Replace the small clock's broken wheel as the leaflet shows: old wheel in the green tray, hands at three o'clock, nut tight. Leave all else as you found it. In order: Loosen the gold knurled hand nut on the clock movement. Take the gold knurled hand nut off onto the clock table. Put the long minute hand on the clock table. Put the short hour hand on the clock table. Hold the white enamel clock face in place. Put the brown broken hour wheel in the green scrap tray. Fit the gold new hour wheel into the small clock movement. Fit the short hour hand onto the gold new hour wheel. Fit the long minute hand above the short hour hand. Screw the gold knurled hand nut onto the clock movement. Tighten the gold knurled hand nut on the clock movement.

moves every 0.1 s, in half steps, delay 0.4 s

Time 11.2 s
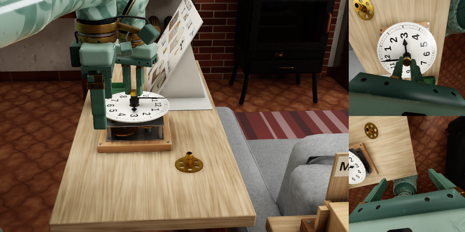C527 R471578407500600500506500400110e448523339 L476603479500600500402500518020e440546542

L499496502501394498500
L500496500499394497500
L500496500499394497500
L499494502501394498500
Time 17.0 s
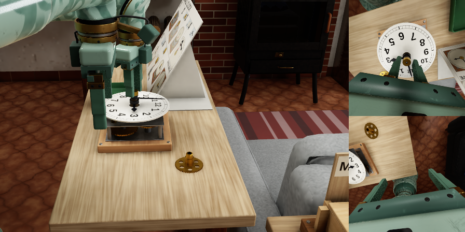C527 R471578407500600500506500400110e448523339 L476602479500600500548500588031e441561540

L500500500500606500500
L498500499500594500500
L498500499500554500500
L498498499500518500500
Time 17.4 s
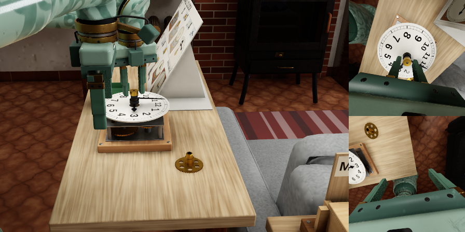C527 R471578407500600500506500400110e448523339 L476602479500600501596499527031e442568539

hold
hold
hold
L500500500500500500470
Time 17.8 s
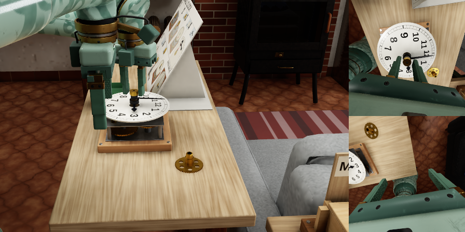C527 R471578407500600500506500400110e448523339 L476602479501600500596499472031e441574536

hold
hold
hold
L497500501500498500500
L497500501500472500500
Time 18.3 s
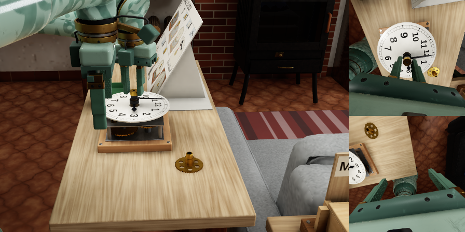C527 R471578407500600500506500400110e448523339 L476602479501600500596499472020e441574536

L497498501500428500500
L497498501500402500500e502472510
L497498501500394500500
L497498501500392500500
L497498501500394500500
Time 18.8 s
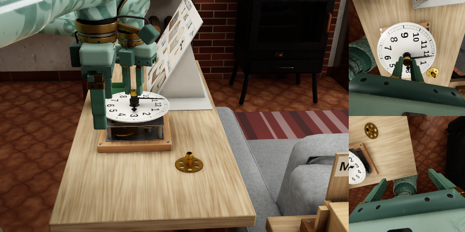C527 R471578407500600500506500400110e448523339 L476602479501600500598499480020e441573537

L497498501500394500500
L497498501500392500500
L497498501500392500500
L497498501500392500500
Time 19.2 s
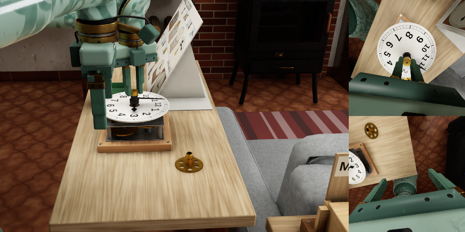C527 R471578407500600500506500400110e448523339 L476602479500600500584500554020e442566539

L497498501500394500500e498472504
L497498501500394500500
L497498501500394500500
L497496501500396500500
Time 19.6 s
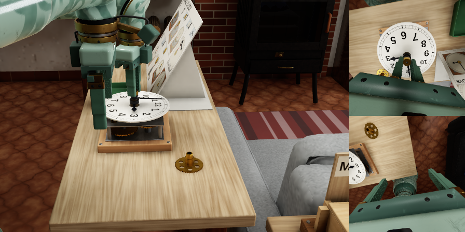C527 R471578407500600500506500400110e448523339 L476602479500600500519500598020e441558541

L497496501501394498500
L498496499501392498500
L498496499500396500500
L498496499500396500500
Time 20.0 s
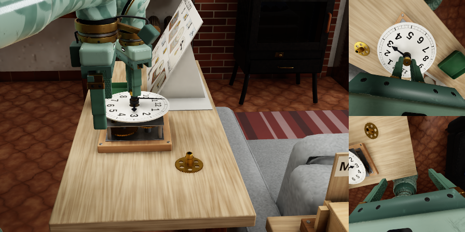C527 R471578407500600500506500400110e448524339 L476602479499600500442500582020e441552542

L498496499501394498500
L500496500501396498500
L500496500499396497500
L500496500499394497500
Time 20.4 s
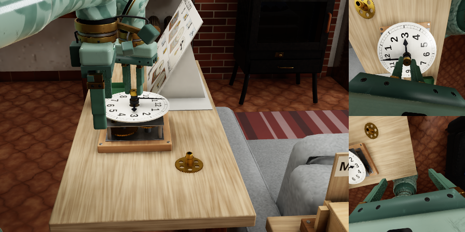C527 R471578407500600500506500400110e448524339 L476602479500600500401500515020e440545541

L500496500501396498500
L500496500501394498500
L500496500501396498500
L499494502501394498500
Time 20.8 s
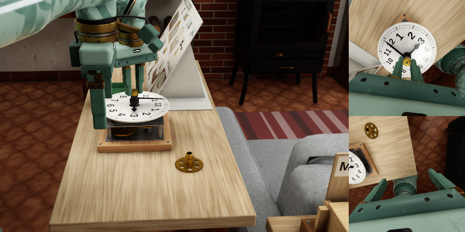C527 R471578407500600500506500400110e448524339 L476602479500600500421500438020e439538540

L501494503501394498500
L501494503501394498500
L501494503501396498500
L501494503501396498500
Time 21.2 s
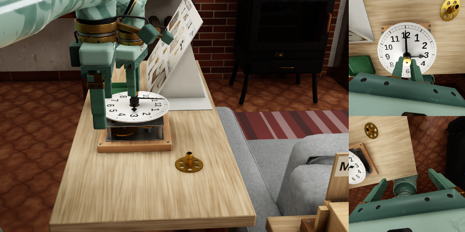C527 R471578407500600500506500400110e448524339 L476602479500600500490500401020e438530538

L501494503501394498500
L501494503502396496500
L501494503502422496500
L501494503501464498500
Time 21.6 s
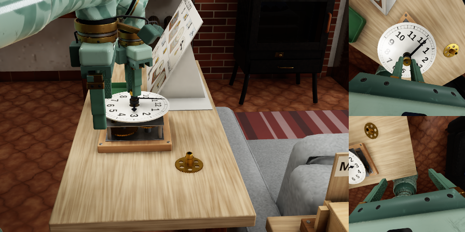C527 R471578407500600500506500400110e448524339 L476602479499600500564500423020e437523535

hold
hold
L497498501500500500500
hold
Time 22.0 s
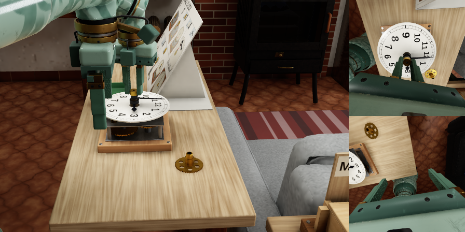C527 R471578407500600500506500400110e448524339 L476602479500600500599500486020e436516530

hold
hold
L498498499500500500500
hold
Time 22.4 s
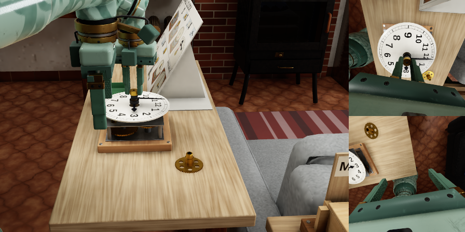C527 R471578407500600500506500400110e448524339 L476602479499600500600501490020e436515530

hold
hold
L497498501500500500511
hold
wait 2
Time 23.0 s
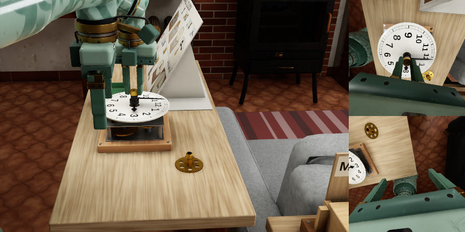C527 R471578407500600500506500400110e448524339 L476602479499600500600501491020e436515530

L500500500500502500500
L500498500503536499500
L500496500503580499500
L499496502500600500500
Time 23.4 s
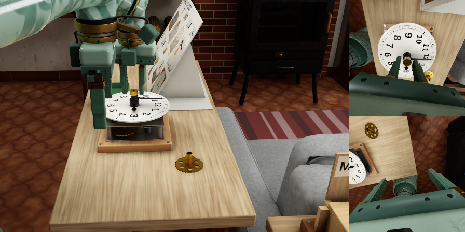C527 R471578407500600500506500400110e448524339 L476602479499600499600501491031e436515530

L501498503499604502500
L499500502501604503500
L498500499502604501500
L498500499500604500500
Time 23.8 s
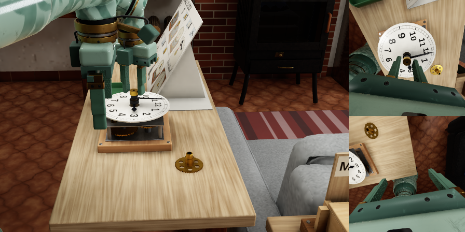C527 R471578407500600500506500400110e448524339 L476602479500600500588500453031e436518531

L498500499500606500500
L500500500502604501500
L498498499502604501500
L498498499499604502500
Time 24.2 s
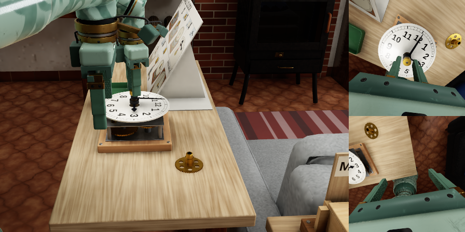C527 R471578407500600500506500400110e448524339 L476602479500600500528500404031e438526536

L498500499499604502500
L500500500502606501500
L500500500502604501500
L498500499500604500500
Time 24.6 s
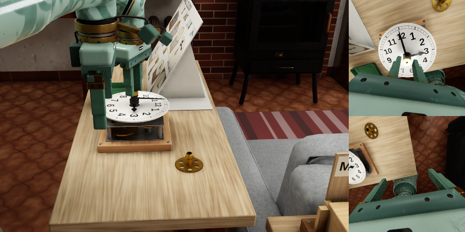C527 R471578407500600500506500400110e448524339 L476601479500600500450500413031e439534540

L497500501500604500500
L497500501500606500500
L498500499500604500500
L499500497502604501500
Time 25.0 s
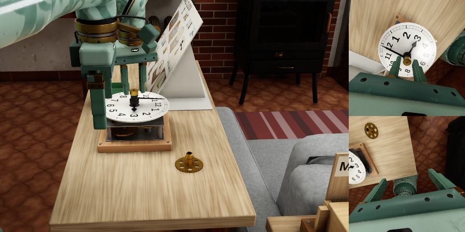C527 R471578407500600500506500400110e448524339 L476602479500600500403500475031e440541541

L498500499502604501500
L498498499499604502500
L500498500499606502500
L500500500500606500500
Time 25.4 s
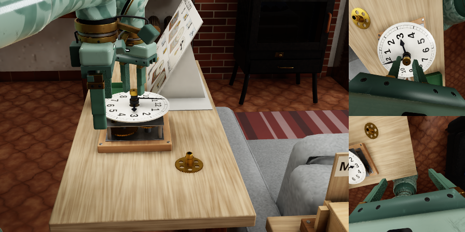C527 R471578407500600500506500400110e448524339 L476602479500600500415500553031e440548542

L498500499500606500500
L498500499500604500500
L497500501500604500500
L497500501500604500500
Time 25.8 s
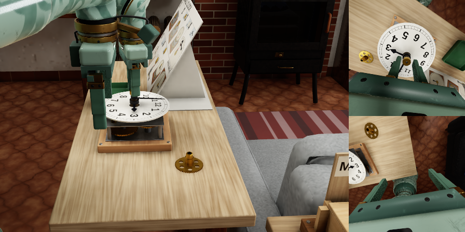C527 R471578407500600500506500400110e448524339 L476602479499600500480500598031e441555541

L498500499500604500500
L500500500500604500500
L500500500500604500500
L498500499502606501500
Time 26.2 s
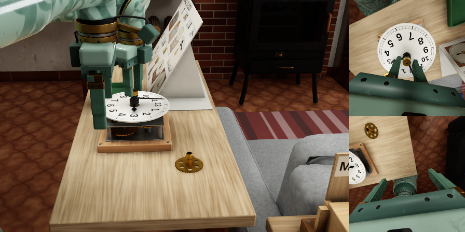C527 R471578407500600500506500400110e448524339 L476602479500600500556500583031e441562540

L498500499502602501500
L498498499500572500500
L500498500500530500500
L500500500
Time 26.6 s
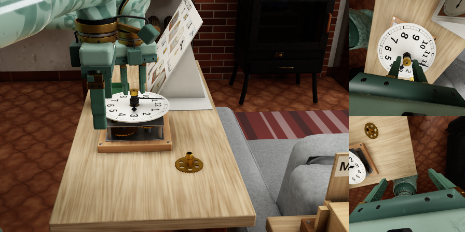C527 R471578407500600500506500400110e448524339 L476602479500600500599500517031e441569539

hold
L498500499500498500469
L498498499500500500500
hold
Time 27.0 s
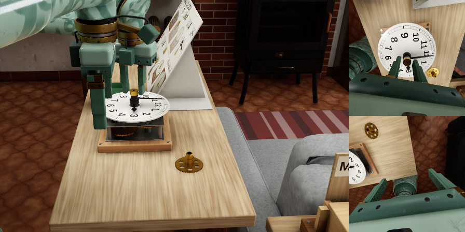C527 R471578407500600500506500400110e448524339 L476602479500600500597500474031e442573537

hold
L497498501500498500500
L497498501500468500500
L497498501500424500500
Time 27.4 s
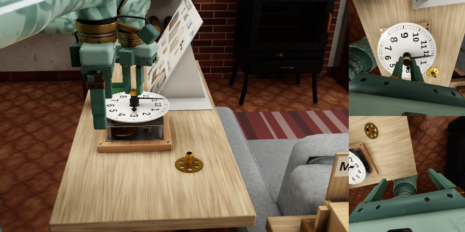C527 R471578407500600500506500400110e448524339 L476602479500600501597500474020e442573537

L497498501500400500500
L497498501500394500500
L497498501500392500500
L497498501500394500500
L497498501501394498500
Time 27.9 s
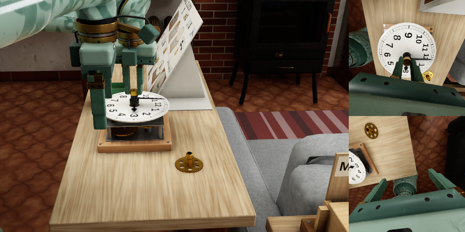C527 R471578407500600500506500400110e448524339 L476602479500600500600500501020e442570538

L497496501501394498500
L497496501500394500500
L497496501500394500500
L497496501500394500500
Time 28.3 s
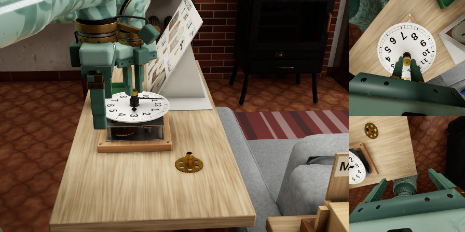C527 R471578407500600500506500400110e448524339 L476602479500600500569500573020e441562540

L497496501500394500500
L497496501500392500500
L497496501500392500500
L498496499500394500500
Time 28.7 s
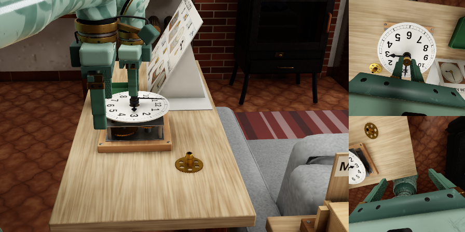C527 R471578407500600500506500400110e448524339 L476602479500600500496500600020e441554542

L498496499500394500500
L499496502501396498500
L499496502501396498500
L499496502501394498500
